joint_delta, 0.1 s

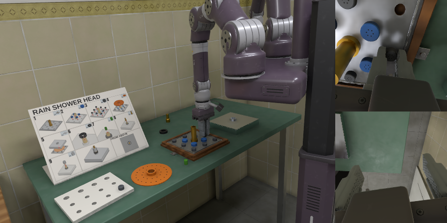R joints 56 13 23 103 0 41 -56, 262 -491 316, 1 0 -100, 0 -100 0, 94. L joints -35 49 40 89 -2 2 23, 321 2 37, 0 1 -100, -25 -97 0, 18. Torso joints 855. Base. Camera -255 953 510, 60 -74 -31, -79 -61 -10

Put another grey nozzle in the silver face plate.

R499503495501499502502500 L501503513482501501499482 T499 B500500500
